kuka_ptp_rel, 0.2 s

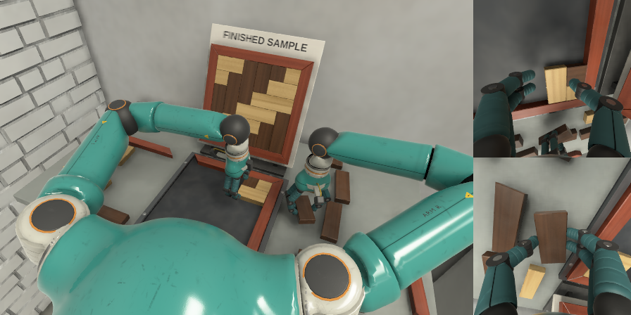R joints 125 87 -94 130 103 -77 -37, 394 -231 54, 0 0 -100, -24 97 0, 39, tips 0 -28 145, 12 28 146, -12 28 147. L joints 113 37 -68 111 -95 93 81, 428 -38 64, 18 -6 -98, 94 -29 19, 53, tips 0 36 145, 12 -34 147, -12 -34 147. Torso joints 402. Base. Camera -137 -122 680, 74 13 -66, 20 -98 3

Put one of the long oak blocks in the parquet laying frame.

R: PTP_REL {A1 3.24, A2 -4.67, A3 -0.65, A4 -2.41, A5 2.28, A6 -0.17, A7 4.63}
R: GRIP(24.4)
L: PTP_REL {A1 -2.99, A2 8.66, A3 2.32, A4 5.67, A5 5.06, A6 0.32, A7 -12.67}
L: GRIP(53.2)
